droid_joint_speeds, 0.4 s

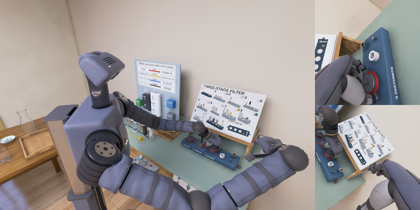R joints 60 17 -14 63 73 -83 -62, 697 -141 260, 29 31 -91, 22 90 38, 96, tips 15 -12 123, 21 106 124, 4 106 125, -13 107 122, -28 104 102. L joints 42 22 -45 87 13 -74 13, 646 159 51, 14 34 -93, -93 37 0, 34, tips 15 -14 124, 15 -80 126, 6 -44 66, -10 -41 59, -21 -40 54. Torso joints 749. Base. Camera 213 -602 742, 9 91 -41, 99 -12 -3

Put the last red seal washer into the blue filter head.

[0.00, 0.00, 0.00, 0.00, 0.00, 0.00, 0.00, 0.00, 0.000, 0.000, 0.000, 0.000, 0.000, 0.000, 0.000, 0.000, 0.000, 0.000, 0.000, 0.000, 0.000, 0.000, 0.000, 0.00, 0.00, 0.00, 0.00, 0.00, 0.00, 0.00, 0.56, -0.002, 0.022, 0.000, -0.001, -0.022, 0.000, 0.000, 0.001, 0.004, 0.000, 0.000, 0.000, 0.000, 0.000, 0.000, 0.000, 0.000, 0.000, 0.000]
